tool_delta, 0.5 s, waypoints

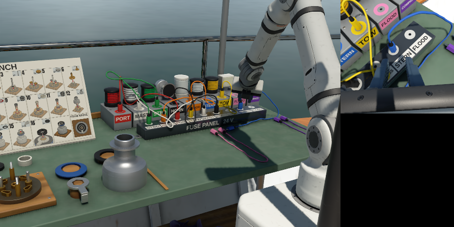R 310 475 1530, 9 72 69, 98 7 -20, 28. Camera 1429, 1 34 94, 100 -3 0

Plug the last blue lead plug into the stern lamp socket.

R500508450534461548500
